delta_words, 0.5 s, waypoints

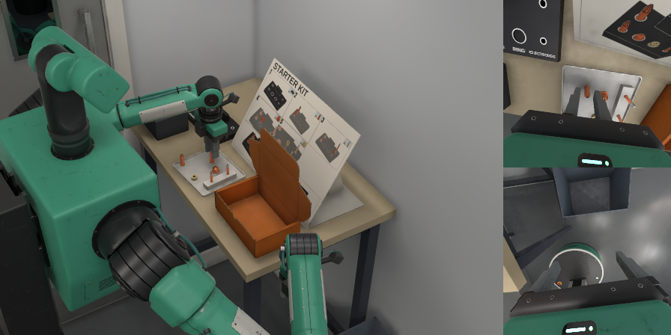R 110 1432 1152, 0 100 0, 56 0 -83, 110. L -120 1390 1701, 0 100 0, 56 0 -83, 26. Base. Camera 1436, 0 65 76, 100 0 0

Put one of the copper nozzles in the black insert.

R right 0 L down 11 tipaway 0 close 18 B500500500
